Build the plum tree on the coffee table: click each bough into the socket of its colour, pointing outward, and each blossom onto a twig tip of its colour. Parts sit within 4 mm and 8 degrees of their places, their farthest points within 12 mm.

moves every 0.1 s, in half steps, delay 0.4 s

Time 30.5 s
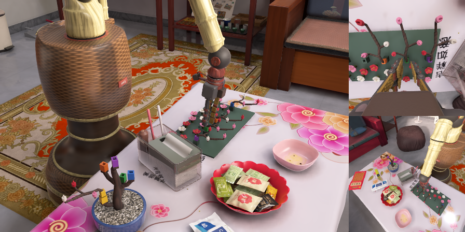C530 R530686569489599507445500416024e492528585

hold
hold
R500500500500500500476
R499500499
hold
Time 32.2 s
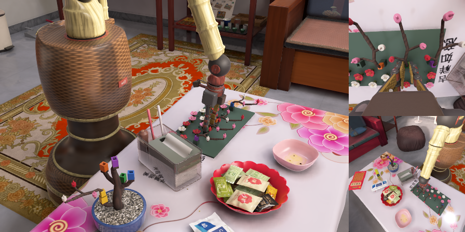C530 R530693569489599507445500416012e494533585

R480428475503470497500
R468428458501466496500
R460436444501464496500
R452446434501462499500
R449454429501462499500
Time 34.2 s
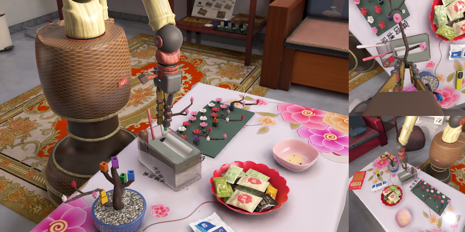C530 R488650509495600499553502415012e453500562

R442496422496462499500
R442502422497462500500
R444508423497462500500
R454518436497466500500
R464528454497474500500
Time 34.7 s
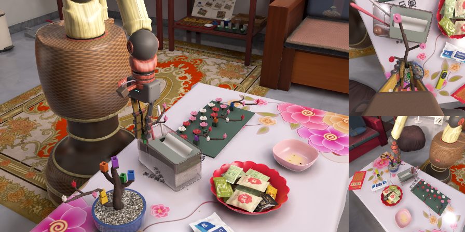C530 R472647487496600497580501440012e442502552

R481532476497484500500
R493532493497492500500
R499522501
R500510503
hold
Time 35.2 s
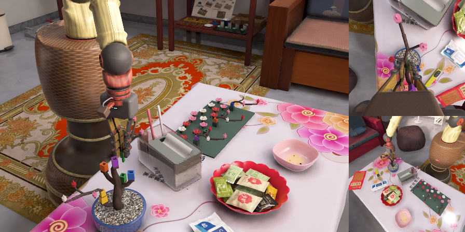C530 R458650468498600495595500468012e435509542

hold
hold
R500500503
R503500506
hold
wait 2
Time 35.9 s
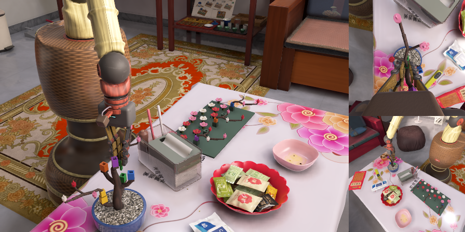C530 R457655467498600494596500471012e435512540

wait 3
R497512503497498500500
R497524506494496500500
R497528506
R499524501
R499522501
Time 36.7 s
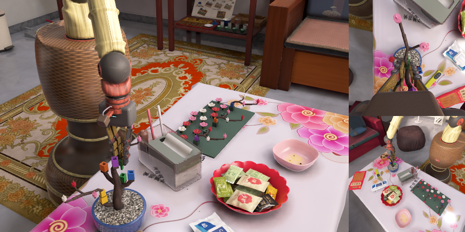C530 R458655467498600494596500471012e435512540

R500522503
R499522504
R499524504
R497528506
R496534507
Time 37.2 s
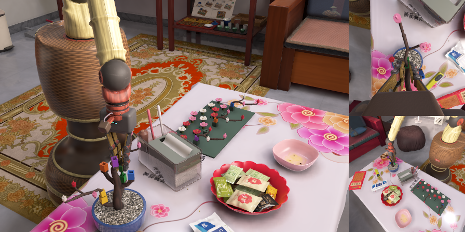C530 R457661468498600491596499473012e436515539

R496544510
R495552511
R495554511
hold
hold
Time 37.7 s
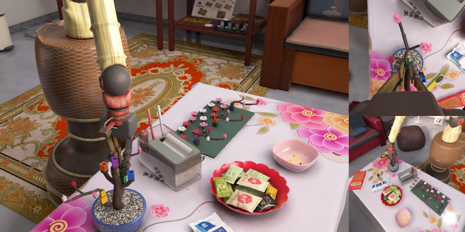C530 R457665468499600491596499473012e436518537

R496548510
R496540510
R496524507
R499510504
R497500503
R499496501
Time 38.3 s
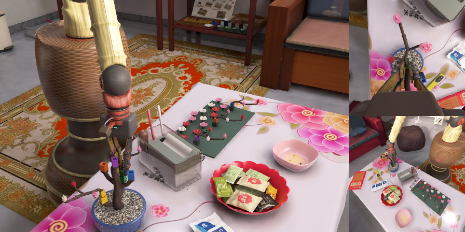C530 R457665468498600491596499473012e436519537

R499494501
hold
hold
R500494503500500500512
hold
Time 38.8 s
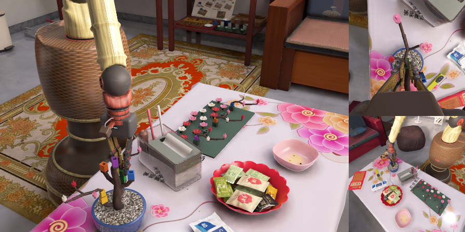C530 R457665468498600491596499473012e436518538

hold
hold
R499496501500500500500
hold
hold
hold
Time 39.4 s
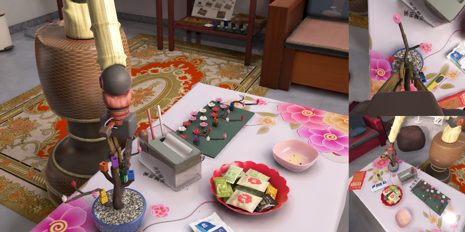C530 R457664468498600492596499473014e436517538

R500494503
R500480503
R500460503500502500500
R503442506500504500500
R514434520500510500500
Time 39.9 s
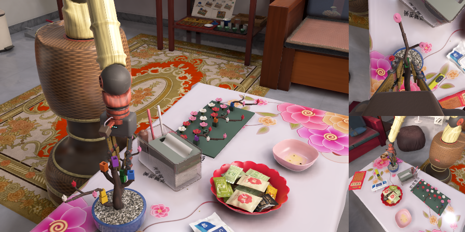C530 R457664468498600492596499473024e436517538

R529438542501518499500
R542448563501526499500
R552458578501528499500
R558470587503528500500
R561478590503528500500
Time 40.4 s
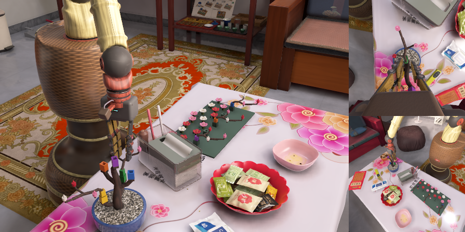C530 R460651471498600492595499467024e435509543

R561484590501530499500
R559486591503530497500
R561490592504528499500
R562494591503528500500
R562498591501530499500
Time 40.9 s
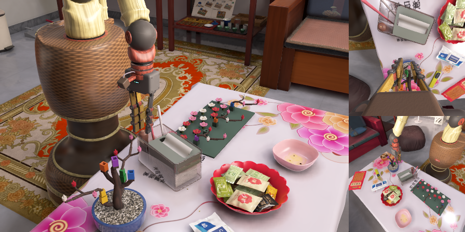C530 R475641492497600493583498444024e442497557

R562500591503530497500
R562504591503528497500
R562506594501528499500
R562508594503528500500
R562510591503530500500
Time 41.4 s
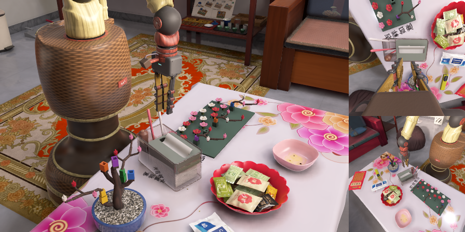C530 R492639517497600495564498423024e450491571

R562512588501530499500
R562514591501528499500
R562516591503528497500
R561520590503530497500
R559522588501530499500
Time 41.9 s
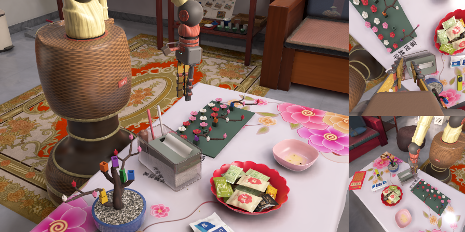C530 R509640542496600496541498409024e459490582

R561524590503528500500
R561526590503528500500
R561528587501528499500
R559532585501528499500
R558534584501530499500
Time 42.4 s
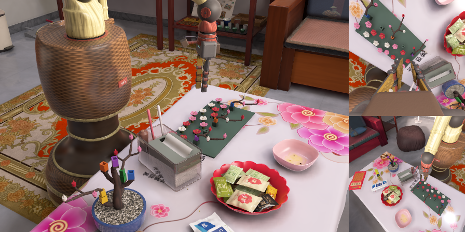C530 R526644566496600498515498401024e470493593

R556538585503530500500
R558542584504530499500
R556546583501528499500
R553552580501528499500
R551560577501528499500
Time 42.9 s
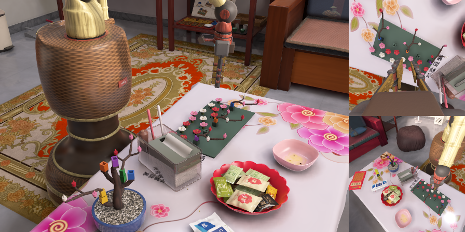C530 R542652589495600499488499401024e482501605

R548568571501530499500
R542574560501528499500
R532580545501526499500
R519574529501522499500
R507556513501512499500
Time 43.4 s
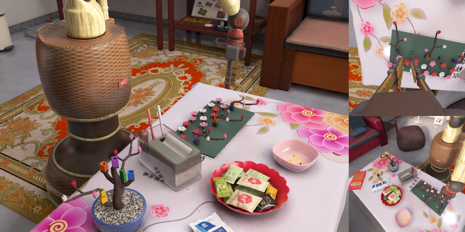C530 R557666611494600501462499408024e494514616

R500532503501506499500
R499516499
hold
hold
hold
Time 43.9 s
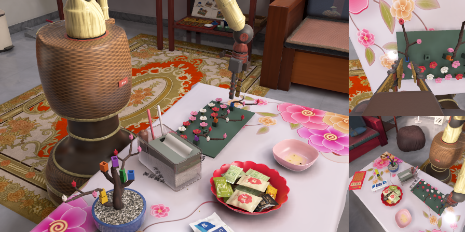C530 R564683620494600503446499416024e503531621

hold
hold
R497500497
hold
hold
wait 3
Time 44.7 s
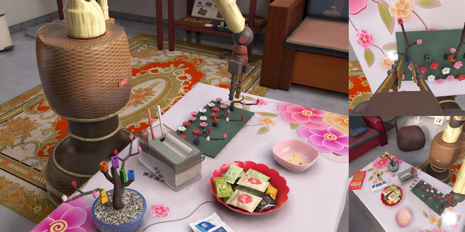C530 R563684620495600503445500417024e504533621

hold
R499510499
R499520499
R499530499
R499534499
R499530499
R499522499
R497510500
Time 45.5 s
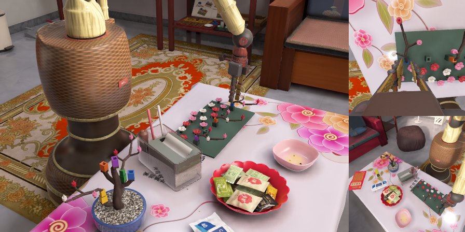C530 R564687620494600503445500417024e504535621

hold
hold
R500502500500500500476
hold
hold
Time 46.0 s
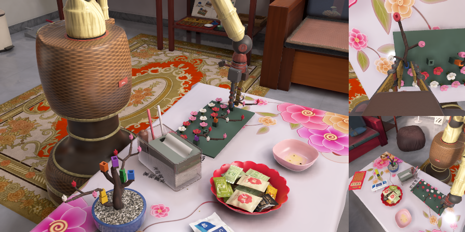C530 R564693619494600503445500417024e506540620

R497500500
hold
Re507496498
hold
hold
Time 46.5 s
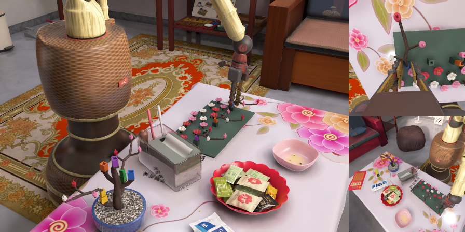C530 R564693619494600503445499417021e506540620

hold
hold
R499488499
R500474497
R498464493
R491464483501498499500
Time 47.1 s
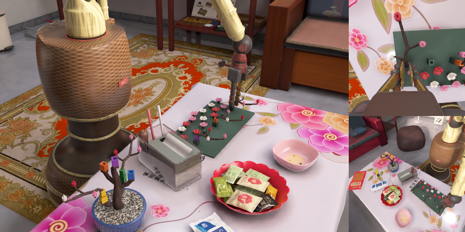C530 R564693620494600503445499417012e507540620

R477466464501494499500
R464468440500492500500
R454468424500492500500
R446468414500492500500
R445468410499490499500
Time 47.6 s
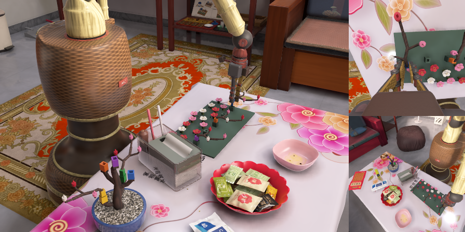C530 R563686618495600503445500416012e505534619

R445470410499490499500
R444472412499490501500
R445472410499490501500
R445472410499490499500
R445474410499490499500
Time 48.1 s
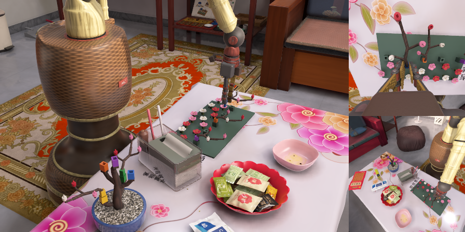C530 R551677597496600503452501412012e497522607

R445474410499490501500
R446474409499490501500
R446474409499490499500
R445474410499490499500
R444474409497490500500
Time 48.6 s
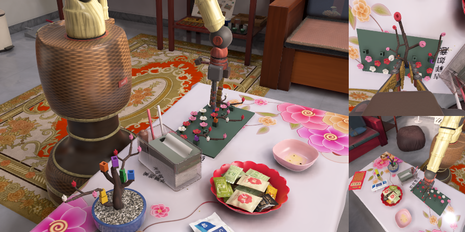C530 R536669573497600503461502408012e486513592

R445474407497490500500
R446474409500490500500
R445476410500490500500
R446476409497490500500
R446476409497490500500
